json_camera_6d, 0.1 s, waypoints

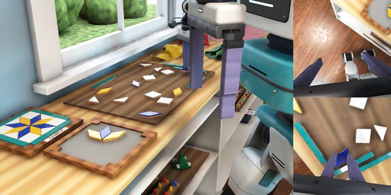R 177 -127 1423, 2 92 39, -37 -35 86, 30. L 114 -5 605, 2 92 39, -22 -37 90, 128. Base. Camera 485, -2 -92 -39
{"right": {"position": [0.177, -0.127, 1.423], "rotation": [-0.930, 0.162, -0.330, -0.367, -0.353, 0.861], "gripper": 0.030}, "left": {"position": [0.114, -0.005, 0.605], "rotation": [-0.974, 0.108, -0.197, -0.224, -0.374, 0.900], "gripper": 0.128}, "base": [0.000, 0.000, 0.000]}

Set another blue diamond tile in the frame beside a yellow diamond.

{"right": {"position": [0.168, -0.128, 1.409], "rotation": [-0.933, 0.159, -0.323, -0.359, -0.354, 0.863], "gripper": 0.025}, "left": {"position": [0.114, -0.005, 0.606], "rotation": [-0.974, 0.108, -0.197, -0.223, -0.374, 0.900], "gripper": 0.128}, "base": [0.000, 0.000, 0.000]}
